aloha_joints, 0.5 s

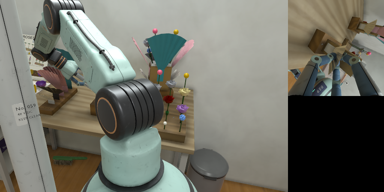R joints -5 54 67 -43 83 150, 539 -116 114, -30 -70 -65, -46 -49 74, 0, tips 0 -7 146, 4 5 146, -5 4 145. Torso joints 273. Base. Camera -376 212 570, 71 -51 -47, -55 -83 7
[-0.092, 0.936, 1.161, -0.749, 1.456, 2.610, 0.00, 0.000, -0.007, 0.146, 0.004, 0.005, 0.146, -0.005, 0.004, 0.145, 0.273, 0.000, 0.000, 0.000]

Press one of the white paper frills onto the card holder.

[-0.102, 0.991, 1.103, -0.792, 1.549, 2.587, 0.32, 0.000, 0.024, 0.122, -0.031, -0.018, 0.107, 0.029, -0.016, 0.108, 0.273, 0.000, 0.000, 0.000]
